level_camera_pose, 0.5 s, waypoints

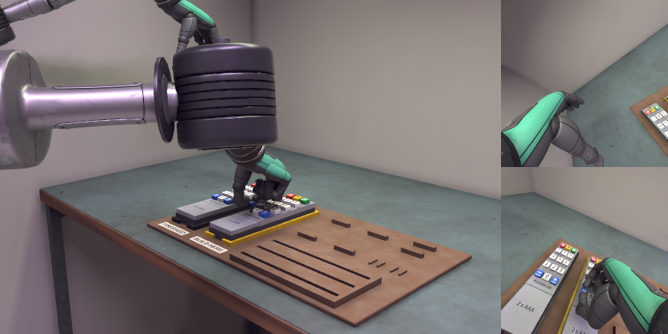R -1 333 963, -20 95 22, 74 1 67, 3, tips 18 33 107, 18 57 109, 6 45 65, -10 41 58, -22 42 52. L -108 98 1190, 0 100 0, -71 0 -70, 96, tips 15 12 123, 21 -106 124, 4 -106 125, -13 -107 122, -28 -104 102. Base. Camera 378, 0 26 96, 100 1 0
R500583491480595522574501567003t500500500i500500500m500500500r500500500l500500500 L473525547500600500429500430096t500500500i500500500m500500500r500500500l500500500 B500500500

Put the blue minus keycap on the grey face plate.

R500584491480595522574501567001t500503497i501495498l501499500 L473525548
